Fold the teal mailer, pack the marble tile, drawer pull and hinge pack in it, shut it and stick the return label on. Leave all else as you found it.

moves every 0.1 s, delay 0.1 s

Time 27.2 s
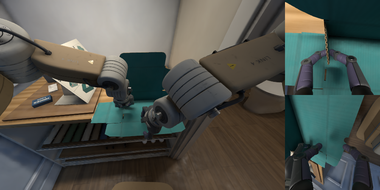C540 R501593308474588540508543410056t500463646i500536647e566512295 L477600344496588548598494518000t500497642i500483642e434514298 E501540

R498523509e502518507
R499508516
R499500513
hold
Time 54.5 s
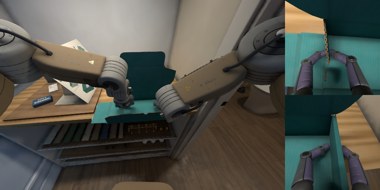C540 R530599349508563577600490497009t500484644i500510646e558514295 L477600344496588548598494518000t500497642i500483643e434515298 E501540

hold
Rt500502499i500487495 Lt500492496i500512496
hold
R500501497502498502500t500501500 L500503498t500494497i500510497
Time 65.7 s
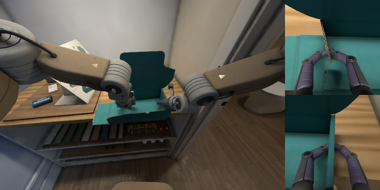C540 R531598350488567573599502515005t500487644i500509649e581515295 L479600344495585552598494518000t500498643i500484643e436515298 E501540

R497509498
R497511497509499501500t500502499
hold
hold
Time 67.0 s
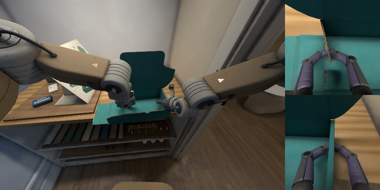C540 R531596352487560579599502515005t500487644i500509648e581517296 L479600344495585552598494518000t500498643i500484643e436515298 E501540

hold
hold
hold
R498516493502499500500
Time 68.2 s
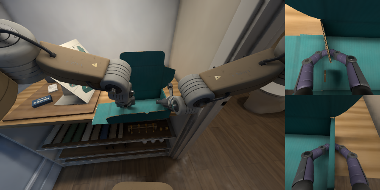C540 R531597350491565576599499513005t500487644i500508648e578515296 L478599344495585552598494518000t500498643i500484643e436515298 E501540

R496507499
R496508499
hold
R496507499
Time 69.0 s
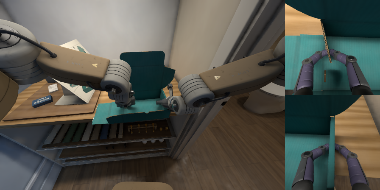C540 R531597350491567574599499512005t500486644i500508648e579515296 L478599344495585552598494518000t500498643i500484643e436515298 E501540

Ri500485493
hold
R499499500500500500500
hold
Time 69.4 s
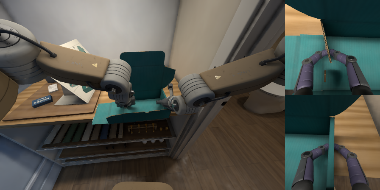C540 R531597350492566575599499512004t500486644i500507647e578516296 L479599344495585552598494518000t500498643i500484643e436515298 E501540

hold
hold
R499499500500500500500
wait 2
Rt500506498i500487494
Rt500505498i500489495
Rt500502499i500495498
Rt500499500i500501500
Rt500497500i500503500
Rt500495500i500505499
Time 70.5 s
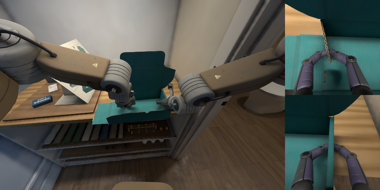C540 R532597350492567574599499512007t500484644i500507648e578515296 L479599344495585552598494518000t500498643i500484643e436515298 E501540

Rt500486501i500519499
R499498500i500516499
Rt500494501i500512500
Rt500503501i500504500
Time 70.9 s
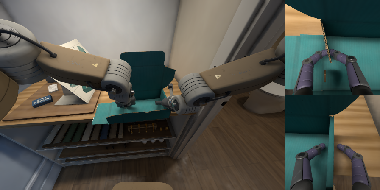C540 R532598350492567574599499512034t500471645i500522646e579515296 L479599344495585552598494518000t500498643i500484643e436515298 E501540

hold
hold
R496498500
R494499500
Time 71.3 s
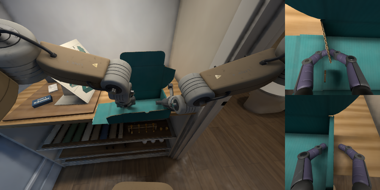C540 R532598350492567574599499512032t500475646i500524647e579515296 L479599344495585552598494518000t500498643i500484643e436515298 E501540

R494497501499499500500
R496493501496500500500
R497486501493502500500
R499479499491503500500
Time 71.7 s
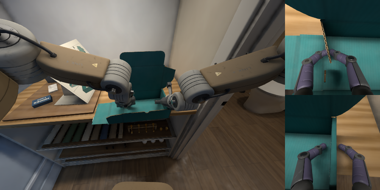C540 R530596350492570571599499512032t500475646i500524647e578515296 L479599344495585552598494518000t500498643i500484643e436515298 E501540

R501475498489503501500
R501476498489503501500
R500484498492502500500
hold
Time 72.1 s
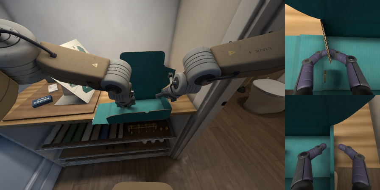C540 R531587349494580560600502508032t500475646i500524647e580508292 L479599344495585552598494518000t500498643i500484643e436515298 E501540

R499498500
hold
R499498500i500499500
R499486496495504501500t500504499i500494499
R499471492490511503500t500501500i500499500
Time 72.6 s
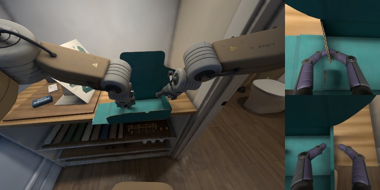C540 R531587349494581558600502508032t500475646i500524647e580507292 L479599344495585552598494518000t500498643i500484643e436515298 E501540

R495469490486519507500
R490477490484527512500e480488495
R487487491484532514500e477492497
R486493492484534515500e479497499
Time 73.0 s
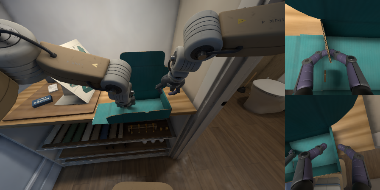C540 R529577345498590543597511480029t500476646i500522646e575501289 L479600344495585552598494518000t500498643i500484643e436515298 E501540

R485496493485534516500e483501501
R486497494486534515500e488503502
R486501494486534514500e488506504
R486506496485534512500e487511506
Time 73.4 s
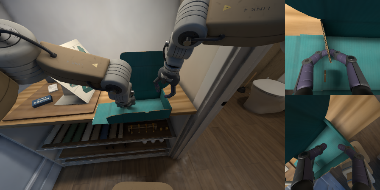C540 R524575342494597524571521433029t500476646i500522646e568501289 L479600344495585552598494518000t500498643i500484643e436515298 E501540

R486514499484535509500e481516507
R486521501484535506500e476521508
R489533503489526504500
R493544505494514502500
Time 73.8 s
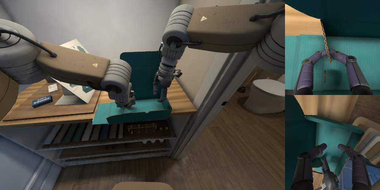C540 R518580340487599506525509404029t500476646i500522646e560507292 L479599344495585552598494518000t500498643i500484643e436515298 E501540

R497543504497506501500
R498532502
R499522501
R499516500
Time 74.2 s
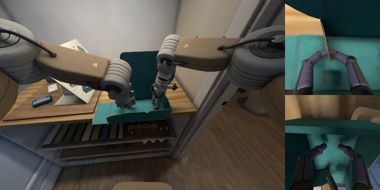C540 R516597342486599501511503401029t500476646i500522646e558519296 L479599344495585552598494518000t500498643i500484643e436515298 E501540

R500512500
R500512500t500502500i500499501
Rt500507498i500492499
Rt500513496i500484496
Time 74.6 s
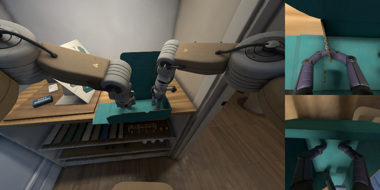C540 R516599343485599502511504401030t500476646i500523644e558520298 L479600345495585553598494518000t500498643i500484643e437516299 E501540

Rt500520493i500474491 Lt500494498i500509498
Ri500479493 L497509501t500498499i500504499
Rt500494504i500514506 L497506501t500501500i500499500
R500507495t500485507 L496503501t500503500i500497500
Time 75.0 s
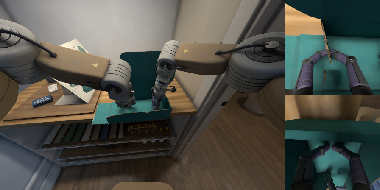C540 R516600343485599504511505401000t500489640i500502638e559520297 L479599344495585552598494518000t500498643i500484643e437515298 E501540

Rt500482508 Lt500505501i500496501
Rt500481507i500517506 L498502501t500521502i500483503
Rt500480507i500518506 Lt500532502i500471503
Rt500478507i500520506 L499502500t500541501i500468502
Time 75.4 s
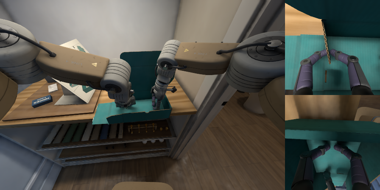C540 R516600343486599503511505401009t500486643i500511643e559520297 L478600344495586552598494519007t500504643i500481643e436515298 E501540

Rt500476506i500522506 Lt500533499i500466502
R499499500500500500500t500475506i500523506 L499499499500500500500t500508501i500464502
Rt500474506i500523506 Lt500494502i500466501
Rt500485502i500520504 L497501499t500489502i500467500
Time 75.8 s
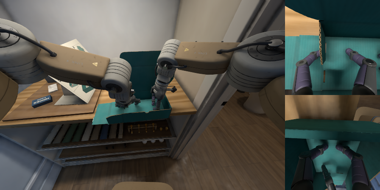C540 R516599342485599503511505401030t500473647i500520645e559519297 L479599344496585552598494518062t500545644i500466644e437515297 E501540

R500503496t500509498
Rt500515497 Li500484499
Rt500515497 Li500492499
R499505496 L497503498i500497500
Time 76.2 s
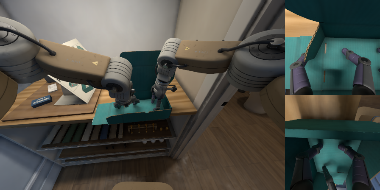C540 R516599342485599503511505401037t500469648i500523646e559519296 L479598344495585552598495518075t500534646i500442646e437514296 E501540

R499509496 L495504497499499499500i500500501
R500510497 L494501497499500497500i500503501
R500510498 L496495496499501493500i500504501
Ri500519505 L497490495500501491500i500506501
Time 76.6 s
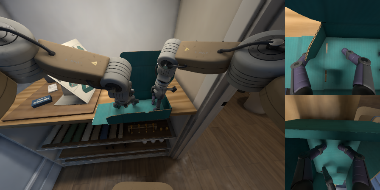C540 R516599342485599503511504401029t500476646i500522645e559519296 L478598344495586552598495518072t500534646i500446646e436514297 E501540

L498486496501502491500i500508501
Ri500519506 L499485496501503491500i500509500
L501485496502504491500i500508500
L503486497503506492500
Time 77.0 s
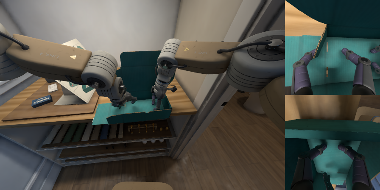C540 R516599342485599502511504401029t500476646i500522645e559519296 L478594342508585552597482515065t500534646i500452647e425512296 E501540

L505488498504508492500
Ri500520506 L506489498505508492500
L507491498505508492500
Ri500520507 L508492498505508493500i500502499
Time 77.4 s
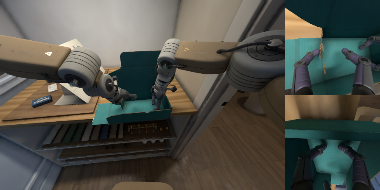C540 R516599342485599502511504401029t500476646i500522645e559519296 L480588341523580555595470504061t500534646i500456647e415512295 E501540

L508494499505507495500
L509496499506507496500i500502499
L509497499506507496500i500502500
L511498504506506496500
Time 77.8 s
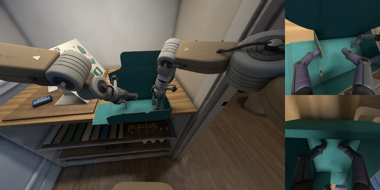C540 R516599342485599502511504401028t500476646i500522646e559519296 L484586341535573558592463491060t500534646i500457646e409515294 E501540

L516500510506503498500i500503500
Ri500521505 L517502515506501499500
Ri500522505 L513502515
L508501513502500500500
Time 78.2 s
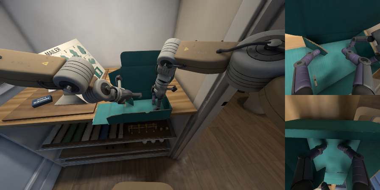C540 R516599342485599502511504401028t500476646i500521646e559519296 L489586345540567562591461483059t500534646i500458646e410519296 E501540

L506500512502500501500
Ri500523505 L504500509
L503499504i500501501
Li500500501
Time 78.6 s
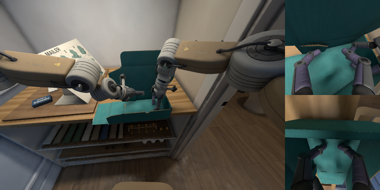C540 R516599342485599502511504401029t500476646i500522646e559519296 L492587351540566564591462482058t500534646i500459646e413521297 E501540

hold
Ri500524505
hold
Li500500501
hold
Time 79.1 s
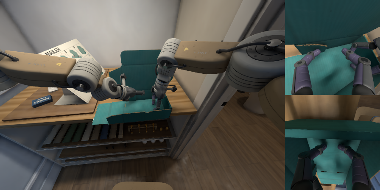C540 R516599343485599502511504401029t500476646i500522646e559519297 L492587351540566564591462482059t500534646i500459647e413521298 E501540

Ri500525505
Li500499500
hold
Ri500526505
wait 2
L493496489495497499500
L486493478489492498500i500499500e495483493
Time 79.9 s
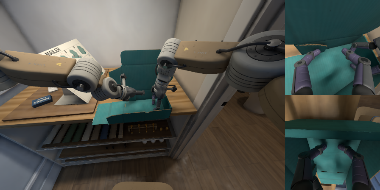C540 R516599343485599502511504401029t500476646i500522646e559519297 L492587351540566564591462482059t500534646i500458647e413521298 E501540

Ri500526504 L480489479483485497500e497480492
L478487488479480496500e499483493
Ri500527504 L479485497479475494500e503485494
L482482503481473494500i500501500
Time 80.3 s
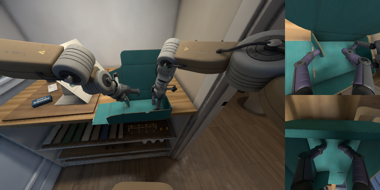C540 R516599343485599502511504401029t500476646i500522646e559519296 L484583344532577555590457509060t500534646i500457647e412514294 E501540

Ri500526505 L485482505483474495500i500504500
L488484504485477496500i500507500
L489486498491477495500i500509500
L490489490496477494500e501486493
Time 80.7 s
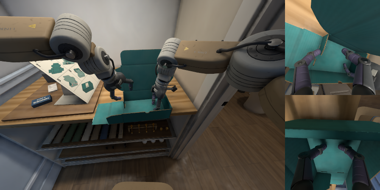C540 R516598342485599502511504401030t500476646i500523646e559519296 L477577345521588544575457551057t500534646i500460647e415508293 E501540

L489488486499474493500e500479488
L488488485499472493500e501478487
Ri500525505 L488489486499471492500e504480487
L489489489499471492500e506480486
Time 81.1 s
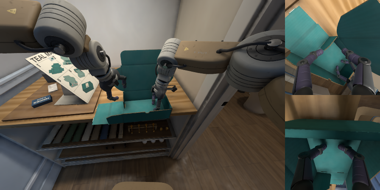C540 R516599343485599502511504401030t500476646i500523646e559519296 L472572340513588547546453576051t500534646i500467647e415501288 E501540

L489491497501470491500e509484489
L490494507503472492500e510493497
L491497517503475493500e511501504
L492500522503479494500e513502504
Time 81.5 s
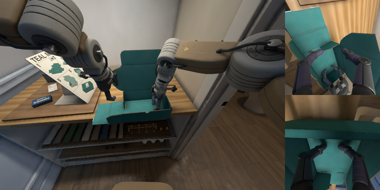C540 R516599343485599502511504401030t500476646i500523646e559519296 L467569340503586552504448586050t500534646i500467647e418495284 E501540

L493500526503486496500e513501503
L495500527503493498500e510503504
L496500525503497499500
Ri500525505 L496501521502498500500
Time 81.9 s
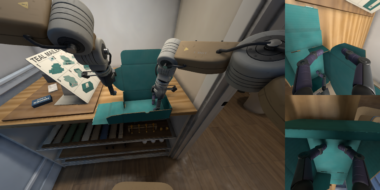C540 R516599343485599502511504401030t500476646i500523646e559519296 L464569350497584554483446582049t500532646i500467647e422495285 E501540

L498500504499500501500
L500499486496501502500t500505501
L501499472494503502500
L501500466492503502500
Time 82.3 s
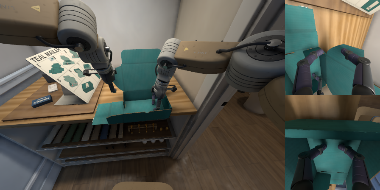C540 R516599343485599502511504401030t500476646i500523646e559519296 L463569353495584553482447583049t500532646i500467647e423496286 E501540

L501499468492503502500t500502500
L501500474493503503500t500499500
L504504479490508506500
Ri500524505 L507509481487513510500
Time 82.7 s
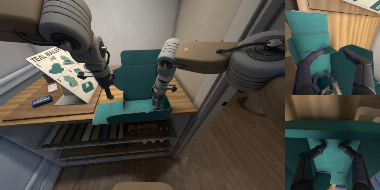C540 R516599343485599502511504401030t500476646i500523646e559519296 L463570340495589545488455588052t500535646i500467647e421494284 E501540

L508512477485513511500e526495497
L507512469485508510500e525493495
L502507460490496504500e510494494
L498506456494485498500e497492492
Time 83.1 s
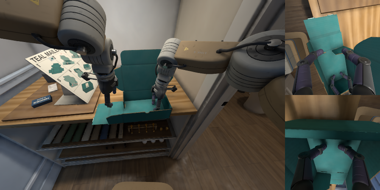C540 R516599342485599502511504401029t500476646i500523646e559519296 L465575330488595528508473596050t500534646i500467647e430492283 E501540

L497513467497485497500e494497497
L498522481498491498500
L500526492499496499500
L500524497
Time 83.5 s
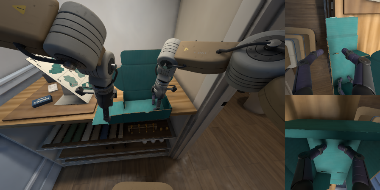C540 R516599343485599502511504401029t500476646i500522646e559519297 L465581317486597520491478597050t500534646i500467647e429491282 E501540

L500514498
hold
hold
hold
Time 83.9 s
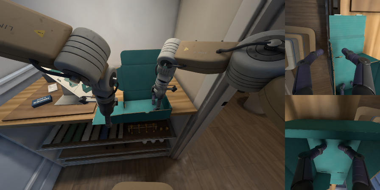C540 R516599342485599502511504401029t500476646i500522646e559519296 L464588316486597520489479597050t500534646i500467647e429494285 E501540

L496500512
L492500524499499498500
L492500530499495496500
L496500530500490495500
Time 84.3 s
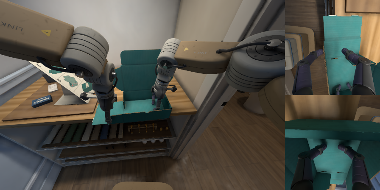C540 R516599343485599502511504401029t500476646i500522646e559519296 L462588322488598518488480597050t500534646i500467647e428496286 E501540

L502500529499483494500
L508500527499476493500
L514500521498472493500
L518501515497471493500
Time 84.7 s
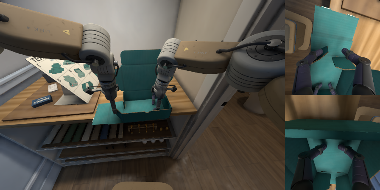C540 R516599343485599502511504401029t500476646i500522646e559519296 L464588334492599513460485590052t500534646i500465647e429501290 E501540

L519502507493471494500i500503500
L519502498488472495500
L520503493486473496500e534518504
L520503490485473497500e535515500
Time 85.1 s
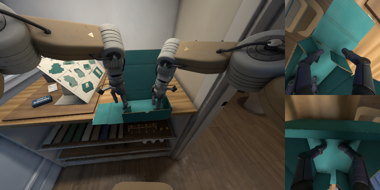C540 R516599342485599502511504401029t500476646i500523646e559519296 L472589336498600497425500566049t500534646i500469647e439508294 E501540

Ri500523505 L519502487487477498500e530512498
L518501483489482500500i500498500e523511498
L512500484492489501500e514508499
L507500487495494500500e508504499
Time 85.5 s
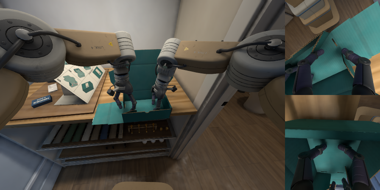C540 R516599342485599502511504401029t500476646i500523646e559519296 L480591330503598479409511539049t500534646i500469647e451513293 E501540

L503500493497498500500e503502500
L501500497499499500500i500498500e502501500
Le501501500
L499499498
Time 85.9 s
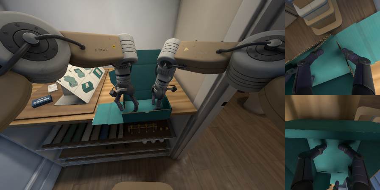C540 R516599342485599502511504401029t500476646i500522646e559519296 L481591328503597476407512535050t500534646i500468647e453514293 E501540

hold
hold
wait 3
L499500498i500499499
hold
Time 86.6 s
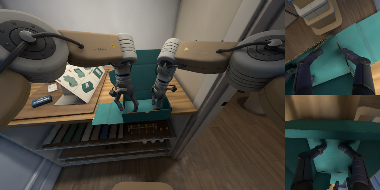C540 R516599342485599502511504401029t500476646i500522646e559519296 L481591328503597476407512535051t500534646i500467647e452513293 E501540

hold
hold
L493499507506506500500t500507499i500492500
L485497515513511501500t500507500i500490501
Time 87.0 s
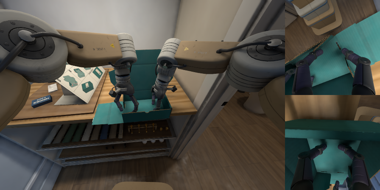C540 R516599342485599502511504401029t500476646i500522646e559519296 L480591328503597477408512536051t500534646i500466646e452513293 E501540

L481495517517515503500i500491501
L482495513517518505500t500502500i500494500
L482493509515520506500i500497500
L483491506513522508500i500499500
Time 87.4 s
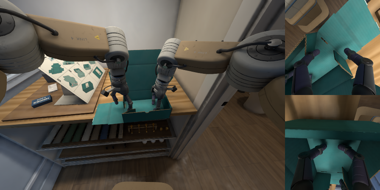C540 R516599342485599502511504401029t500476646i500522646e559519296 L473590335496600500419496558068t500541646i500456647e443507293 E501540

Ri500522506 L483490503510521509500i500501500
L484491499507519508500
L482494489508518504500i500503500
L479498479510519500500i500503500
